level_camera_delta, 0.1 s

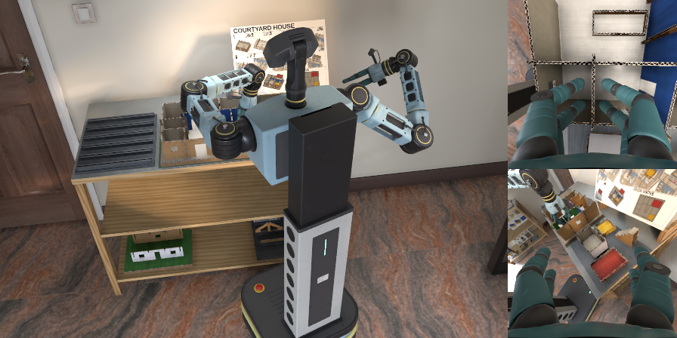R 345 1036 1712, -81 54 23, 45 32 83, 112, tips 19 -66 131, 19 66 131, -19 66 131, -19 -66 131. L -91 1195 1692, -22 97 -7, -12 4 99, 22, tips 19 20 130, 19 -18 131, -19 -18 131, -19 18 131. Base. Camera 1307, -3 65 76, 100 4 0

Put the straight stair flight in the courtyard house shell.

R500500500i500500500m500500500 L499458499500500500514t500506501i500492500m500492500r500509500 B500500500
